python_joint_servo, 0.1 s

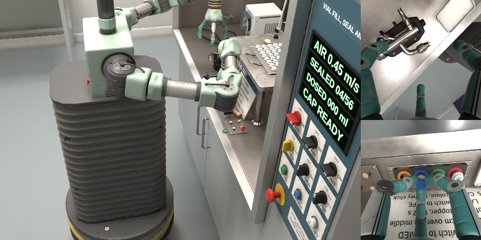R joints 82 21 -80 98 -138 121 159, 493 -64 52, 0 0 -100, 58 82 0, 15, tips 0 -15 146, 14 8 146, -13 8 146. L joints 83 47 -63 83 -135 135 -120, 533 296 145, -7 -23 -97, -28 -93 24, 121, tips 0 68 147, 59 -34 147, -59 -34 147. Torso joints 256. Base. Camera -28 -1459 1093, 18 76 -62, 98 -22 1
right.servo_j([1.431, 0.375, -1.399, 1.705, -2.416, 2.113, 2.771])
right.gripper.move(0.015)
right.move_thumb(0.000, -0.015, 0.146)
right.move_index(0.014, 0.008, 0.146)
right.move_middle(-0.013, 0.008, 0.146)
left.servo_j([1.450, 0.820, -1.097, 1.441, -2.358, 2.364, -2.096])
left.gripper.move(0.121)
left.move_thumb(0.000, 0.068, 0.147)
left.move_index(0.059, -0.034, 0.147)
left.move_middle(-0.059, -0.034, 0.147)
torso.move(0.256)
base.move(0.000, 0.000, 0.000)

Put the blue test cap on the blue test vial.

right.servo_j([1.418, 0.376, -1.401, 1.705, -2.423, 2.102, 2.775])
right.gripper.move(0.000)
right.move_thumb(0.000, -0.006, 0.142)
right.move_index(0.002, 0.001, 0.139)
right.move_middle(-0.001, 0.001, 0.139)
left.move_thumb(0.000, 0.069, 0.146)
left.move_index(0.059, -0.033, 0.147)
left.move_middle(-0.059, -0.035, 0.147)
